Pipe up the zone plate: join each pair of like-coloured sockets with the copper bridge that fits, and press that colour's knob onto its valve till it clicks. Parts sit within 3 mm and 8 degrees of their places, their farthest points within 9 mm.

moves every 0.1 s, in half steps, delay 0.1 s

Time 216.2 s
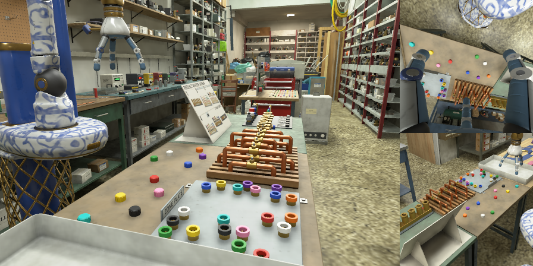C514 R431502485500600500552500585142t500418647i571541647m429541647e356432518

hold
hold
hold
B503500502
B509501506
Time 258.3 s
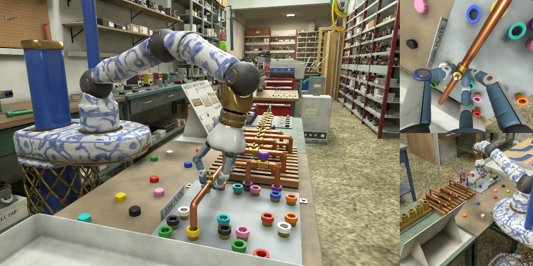C514 R506571405477597502593522469011t500470646i504502646m494502645e472487466

hold
hold
hold
hold
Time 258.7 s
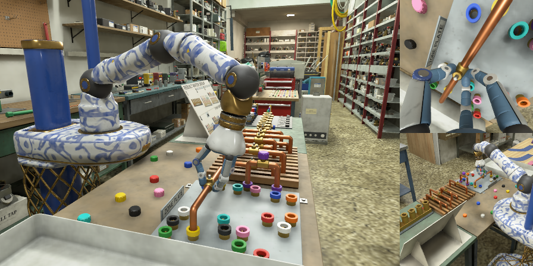C514 R506572405477597502593522470011t500470646i504502646m494502645e472487466

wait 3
R500500500
R499504502t500516494i480489485m519490486
Rt500505498i493496496m507496496
R499504502t500499500i501500500m499500500e507506507
Rt500499500i501500500m499500500e505504506
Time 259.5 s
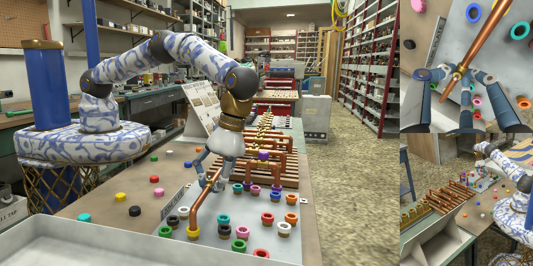C514 R506573405477597502593522470012t500470646i504502646m494503646e472488466

Rt500499500i501501500m499501500
R497498501t500499500i501501499m499501499
R497496501t500495500i506503499m494503499
R500480500t500490500i517509499m484509500
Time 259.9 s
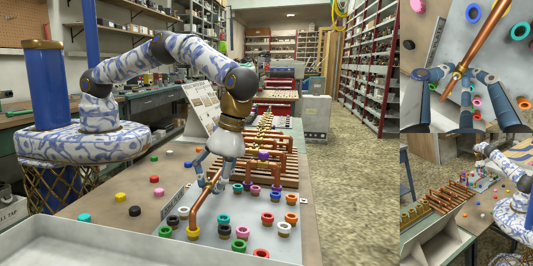C514 R506573405477597502593522469017t500467646i507504647m492504646e473488467

R500464500499500497500t500501500i514507500m489506501
R500460500499502494500t500506500i508505501m494504501
R497464501500500493500t500508501
R494472501500500490500t500506500
